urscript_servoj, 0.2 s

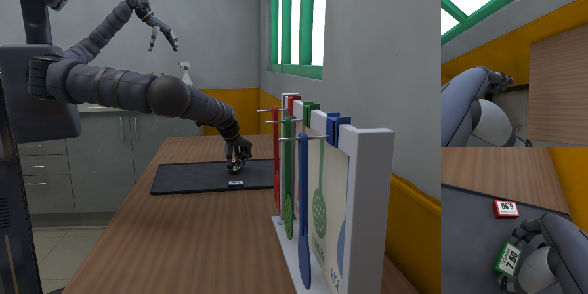R joints 80 50 -99 92 76 -38 12, 597 -202 22, 0 0 -100, 81 59 0, 46, tips 15 15 124, 24 76 126, 6 76 125, -10 40 66, -21 39 60. L joints 120 57 -77 94 87 -97 37, 527 308 438, 0 0 -100, -100 0 0, 96, tips 15 12 123, 21 -106 124, 4 -106 125, -13 -107 122, -28 -104 102. Torso joints 646. Base. Camera 59 -1209 377, 42 87 -24, 90 -44 -3
servoj([1.3976, 0.8760, -1.7214, 1.6085, 1.3186, -0.6577, 0.2028]) # right
rq_move(133) # right
set_thumb([0.015, 0.015, 0.124]) # right
set_index([0.024, 0.076, 0.126]) # right
set_middle([0.006, 0.076, 0.125]) # right
set_ring([-0.010, 0.040, 0.066]) # right
set_little([-0.021, 0.039, 0.060]) # right
servoj([2.0933, 0.9928, -1.3503, 1.6450, 1.5122, -1.6926, 0.6417]) # left
rq_move(0) # left
set_thumb([0.015, 0.012, 0.123]) # left
set_index([0.021, -0.106, 0.124]) # left
set_middle([0.004, -0.106, 0.125]) # left
set_ring([-0.013, -0.107, 0.122]) # left
set_little([-0.028, -0.104, 0.102]) # left
set_torso([0.646])
set_base([0.000, 0.000, 0.0000])

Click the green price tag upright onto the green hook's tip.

rq_move(174) # right
set_thumb([0.015, 0.021, 0.123]) # right
set_index([0.023, 0.074, 0.125]) # right
set_middle([0.006, 0.074, 0.125]) # right
set_ring([-0.010, 0.040, 0.065]) # right
set_little([-0.021, 0.038, 0.060]) # right
set_base([0.000, 0.000, -0.0004])
